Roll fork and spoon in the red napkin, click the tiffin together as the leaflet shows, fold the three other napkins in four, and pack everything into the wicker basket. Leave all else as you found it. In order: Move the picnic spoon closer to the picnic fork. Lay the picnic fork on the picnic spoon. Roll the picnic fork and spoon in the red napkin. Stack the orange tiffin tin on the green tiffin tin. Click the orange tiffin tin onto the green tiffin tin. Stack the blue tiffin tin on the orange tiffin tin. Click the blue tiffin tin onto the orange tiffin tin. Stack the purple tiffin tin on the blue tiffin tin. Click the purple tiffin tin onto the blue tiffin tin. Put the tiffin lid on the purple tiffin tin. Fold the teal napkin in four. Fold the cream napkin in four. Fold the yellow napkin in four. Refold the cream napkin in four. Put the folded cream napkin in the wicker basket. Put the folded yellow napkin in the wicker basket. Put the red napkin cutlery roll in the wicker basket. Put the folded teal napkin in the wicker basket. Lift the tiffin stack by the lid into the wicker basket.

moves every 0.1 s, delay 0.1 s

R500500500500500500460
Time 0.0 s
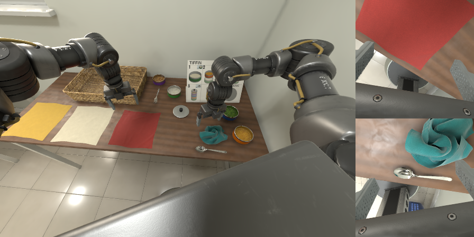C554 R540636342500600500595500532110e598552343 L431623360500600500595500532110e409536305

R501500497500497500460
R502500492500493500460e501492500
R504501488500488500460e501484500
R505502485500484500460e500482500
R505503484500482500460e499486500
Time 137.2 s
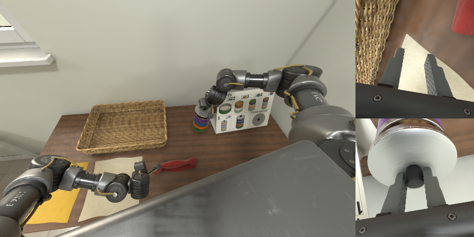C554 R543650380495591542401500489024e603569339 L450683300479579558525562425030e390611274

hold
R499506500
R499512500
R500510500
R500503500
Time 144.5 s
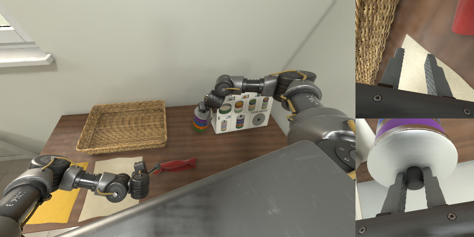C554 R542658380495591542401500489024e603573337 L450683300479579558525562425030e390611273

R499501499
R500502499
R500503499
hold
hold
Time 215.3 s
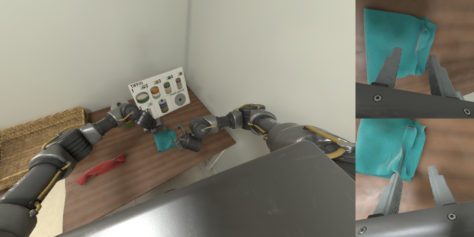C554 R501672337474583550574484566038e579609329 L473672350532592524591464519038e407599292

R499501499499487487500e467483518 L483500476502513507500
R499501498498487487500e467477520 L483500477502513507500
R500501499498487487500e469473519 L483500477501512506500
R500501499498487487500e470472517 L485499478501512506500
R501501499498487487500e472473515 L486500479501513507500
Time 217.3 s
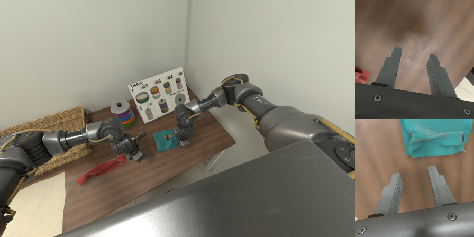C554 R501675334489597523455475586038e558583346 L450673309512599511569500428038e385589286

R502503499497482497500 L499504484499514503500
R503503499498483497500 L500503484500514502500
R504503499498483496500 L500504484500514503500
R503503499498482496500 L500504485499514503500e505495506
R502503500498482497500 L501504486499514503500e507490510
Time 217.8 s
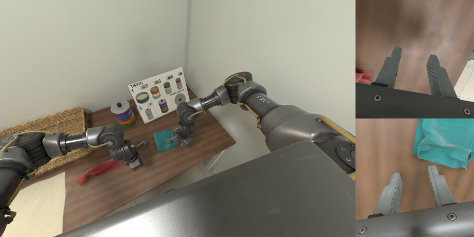C554 R503677334489598514428482567038e561582346 L449675301509599507547502412038e385590285

R503503500497483497500 L502504486499514503500e507494508
R504504499497483496500 L503505486499514503500e508501505
R504504500498482496500 L504505486499514503500e508504504
R504503500498482497500 L504505486500514503500e510503505
R505503500498483497500 L504505487500514503500e511502506
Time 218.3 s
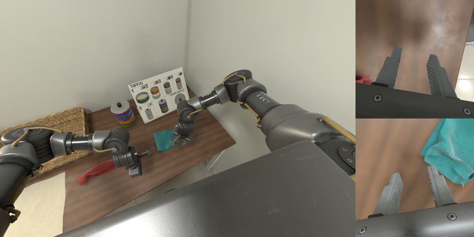C554 R504679334492599507409490540038e560580347 L450678293505600504522503403038e389589289

R506504500498483496500 L506505488499514503500e514499509
R505504500498483496500 L507505489499513503500e517495512
R504503501498486497500 L506504492500511502500e514495510
R503502500498490498500 L504503495500508501500
L502501497499504501500
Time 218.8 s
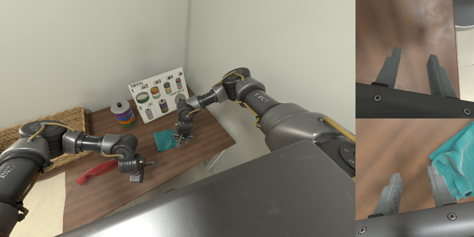C554 R507681334498600501401498510038e558578347 L453681287501600503498503400038e397588294

R500500500500499500500
L500500500500500500500
R500500500 L500500500
hold
hold
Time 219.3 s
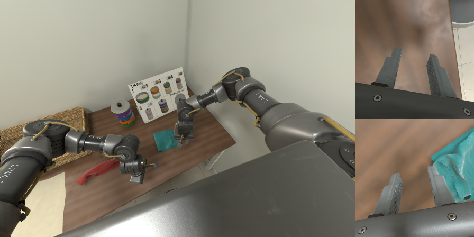C554 R507681334498600500400498506038e558578347 L454681287500600502494502400038e398588294

hold
B500500501
B500500505
B500500512
B500500519
B500500524
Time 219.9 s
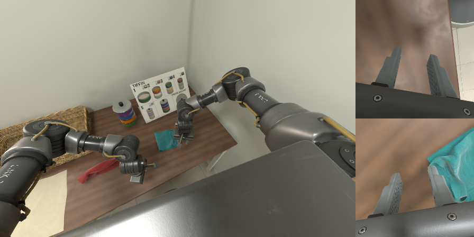C554 R507681334498600500400498506038e559578347 L454681286500600502494502400038e398588295

B500500529
B500500535
B500500541
R499499500 B500500545
L499500499 B500500550
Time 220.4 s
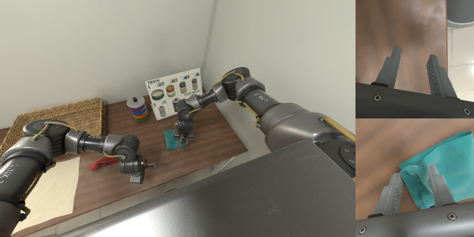C554 R507681334498600500400498506038e560578346 L454681286500600502494502400038e399588296

B500500556
B500500560
B500500564
R499500500500499500500 B500500568
B500500571
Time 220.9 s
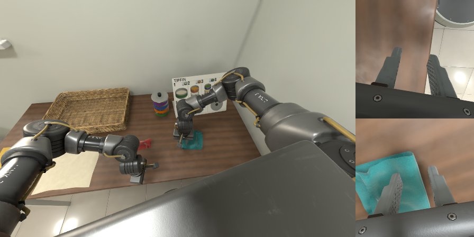C554 R507681334498600500400498506038e558578347 L454681286500600502494502400038e398588294

B500500574
B500500578
B500500580
B500500582
B500500584
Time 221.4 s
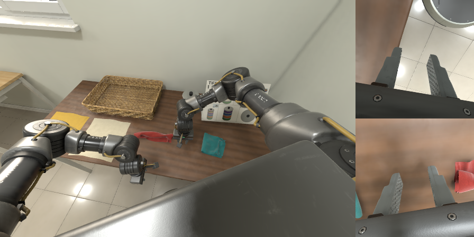C554 R507681334498600500400498505038e562578345 L454681286500600502494502400038e401588297

B500500585
B500500585
B500500586
L499500499 B500500585
B500500586
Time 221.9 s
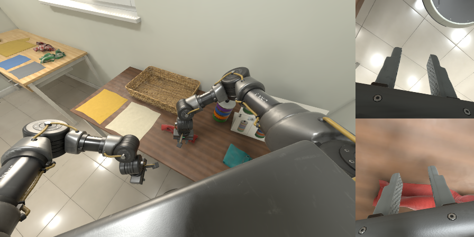C554 R507681334498600500400498505038e562578345 L454681286500600502494502400038e401588297

B500500584
B500500582
B500500581
B500500578
B500500576
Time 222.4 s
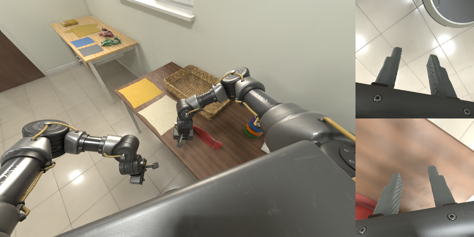C554 R507681334498600500400498505038e562578346 L454681286500600502494502400038e400588297

B500500571
B500500568
B500500565
B500500561
B500500557
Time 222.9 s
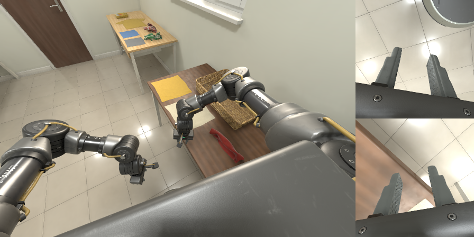C554 R507681334498600500400498505038e561578346 L454681286500600502494502400038e400588296

R501500499 L501500500 B500500551
B500500546
R501500500 B500500541
B500500536
B500500530
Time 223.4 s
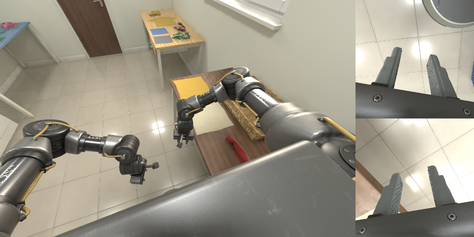C554 R507681334498600500400498505038e560578347 L454681286500600502494502400038e399588296

B500500525
R501500500 L500499501 B500500518
R501500500500501500500 B500500513
L501500500 B500500507
R501500500
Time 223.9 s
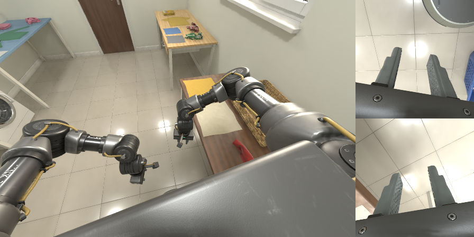C554 R507681334498600500400498506038e559578347 L454681287500600502494502400038e398588295

hold
hold
hold
B501500500
B505500500
B511500499
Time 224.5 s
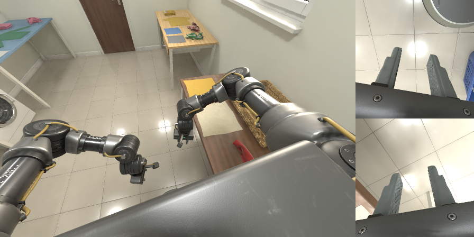C554 R507681334498600500400498506038e558578348 L454681286500600502494502400038e398588294

B517500498
B523500497
B529500496
B534500496
B539500496
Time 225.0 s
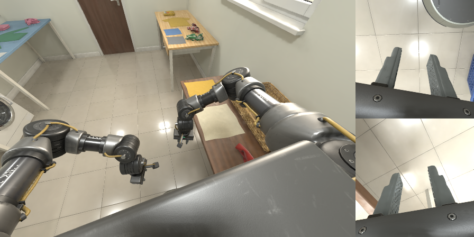C554 R507681334498600500400498506038e558578348 L454681287500600502494502400038e398588295

B544500495
B549500494
B553500494
B556500494
B560499493
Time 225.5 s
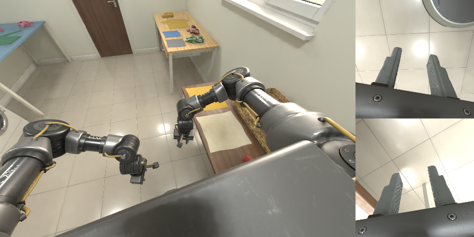C554 R507681334498600500400498506038e558578348 L454681287500600502494502400038e398588295

B564499492
B566499494
B568500494
B571500493
B573499492
